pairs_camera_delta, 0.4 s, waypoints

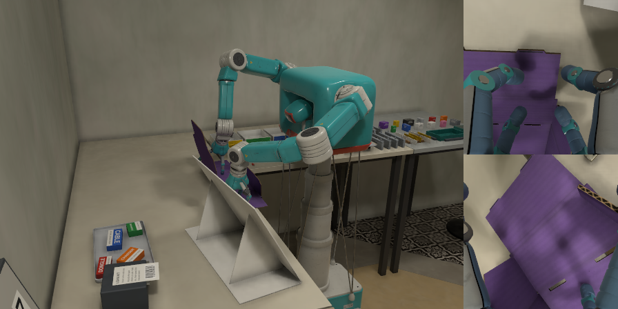R -64 27 1905, -15 67 73, 26 74 -62, 126, tips 0 -86 115, 88 0 113, 0 79 118, -96 0 109. L 14 172 1553, -7 83 55, -42 48 -77, 54, tips 0 36 122, 31 0 122, 0 -31 122, -31 0 122. Base. Camera 1538, -1 -94 -34

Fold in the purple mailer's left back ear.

R: position x=+1 y=+8 z=+3 rotation rx=+1.1 ry=+0.3 rz=-0.5 thumb thumb_x=+0 thumb_y=+0 thumb_z=+0 index index_x=-3 index_y=+0 index_z=+2 middle middle_x=+0 middle_y=+8 middle_z=-4 ring ring_x=+9 ring_y=+0 ring_z=+7 | L: position x=+0 y=-14 z=+37 rotation rx=+0.3 ry=+1.1 rz=+1.4 grip=+11 thumb thumb_x=+0 thumb_y=+3 thumb_z=+1 index index_x=+8 index_y=+0 index_z=+1 middle middle_x=+0 middle_y=-8 middle_z=+1 ring ring_x=-8 ring_y=+0 ring_z=+1 | base forward=+0 left=+0 turn_left=+0.0
